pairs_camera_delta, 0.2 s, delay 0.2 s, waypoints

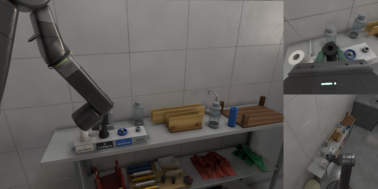R -181 120 785, 1 20 98, 100 -4 0, 36. Base. Camera 500, -3 -94 -34

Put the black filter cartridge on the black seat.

position x=-1 y=+0 z=+0 rotation rx=-0.2 ry=-0.1 rz=+0.2 grip=+26
